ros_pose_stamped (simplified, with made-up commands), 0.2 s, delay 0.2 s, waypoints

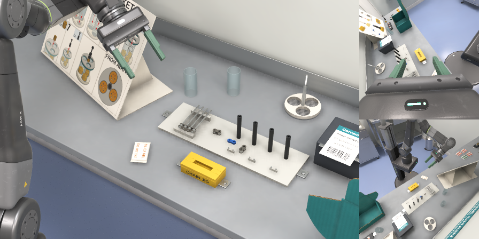R 449 -210 259, -47 -63 -62, -68 71 -21, 72. Camera -609 -530 1062, 73 17 -66, 20 -98 -3
pose: {position: {x: 0.4491, y: -0.2099, z: 0.2593}, orientation: {x: 0.294, y: -0.851, z: 0.246, w: 0.359}}
gripper: {position: 0.0720}

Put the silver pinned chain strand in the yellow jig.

pose: {position: {x: 0.4878, y: -0.2548, z: 0.2255}, orientation: {x: 0.078, y: -0.949, z: 0.135, w: 0.273}}
